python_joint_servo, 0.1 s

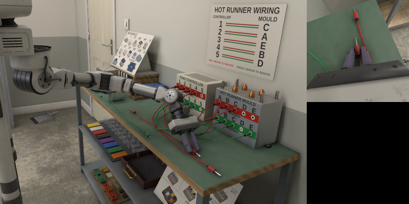R joints -34 77 93 97 78 51 39, 737 -295 16, -3 -70 -72, -100 4 0, 21. Torso joints 632. Base. Camera 147 -995 505, 48 82 -32, 87 -50 3
arm.servo_j([-0.591, 1.347, 1.617, 1.690, 1.353, 0.898, 0.673])
arm.gripper.move(0.021)
torso.move(0.632)
base.move(0.000, 0.000, 0.000)

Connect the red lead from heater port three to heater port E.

arm.servo_j([-0.590, 1.346, 1.616, 1.687, 1.350, 0.901, 0.678])
arm.gripper.move(0.000)
